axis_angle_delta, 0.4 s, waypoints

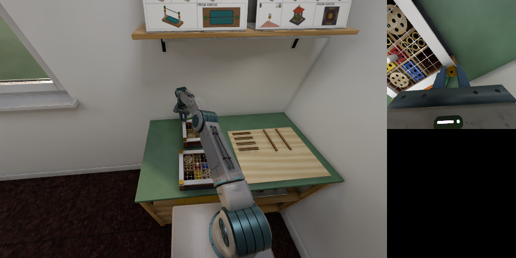R 762 165 95, -1 0 -100, 44 90 0, 23. Base. Camera 3 145 772, 69 -5 -72, -7 -100 0

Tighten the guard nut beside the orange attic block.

position: 0.2 -0.1 0.0; rotation: -0.01 0.00 -1.00 49.0; gripper: 1.3
base: 0.0 0.0 0.0
